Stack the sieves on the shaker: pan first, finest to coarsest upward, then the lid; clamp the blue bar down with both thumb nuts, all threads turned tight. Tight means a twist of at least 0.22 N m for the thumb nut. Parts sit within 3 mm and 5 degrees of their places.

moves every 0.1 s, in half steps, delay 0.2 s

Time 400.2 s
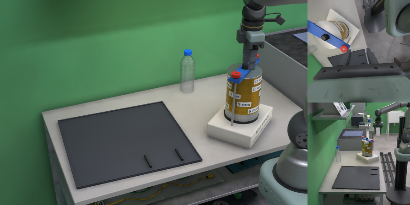C531 R569678594500600500515500401048e612597518

hold
hold
hold
hold
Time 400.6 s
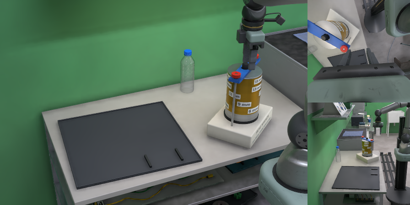C531 R569678594500600500515500401048e612597518

done
